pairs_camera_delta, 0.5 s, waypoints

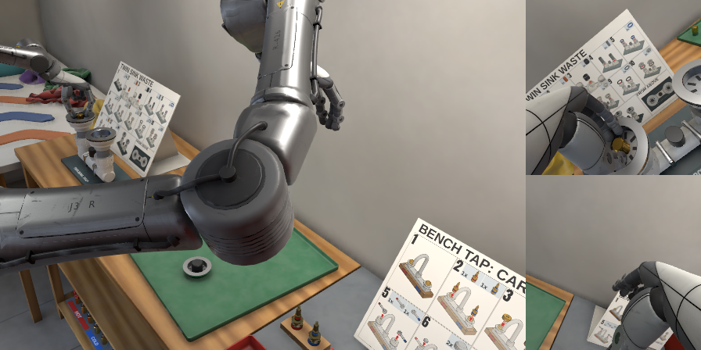R 62 -90 843, -5 86 51, 88 -20 42, 104, tips 9 -10 133, 25 112 135, 7 113 135, -11 113 131. L -598 -204 1550, -6 86 50, -81 25 -54, 23, tips 15 -31 134, 26 -70 135, 7 -70 136, -11 -43 70. Base. Camera 843, 5 -86 -51

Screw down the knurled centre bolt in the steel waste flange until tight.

R: position x=-1 y=-1 z=+0 rotation rx=+0.1 ry=+0.0 rz=+0.0 | L: position x=+1 y=+3 z=+1 rotation rx=+2.1 ry=-22.3 rz=-14.4 grip=-13 thumb thumb_x=+1 thumb_y=-4 thumb_z=+0 index index_x=+0 index_y=+9 index_z=+0 middle middle_x=+0 middle_y=+9 middle_z=+0 ring ring_x=+0 ring_y=+0 ring_z=+1 | base forward=+0 left=+0 turn_left=+0.0
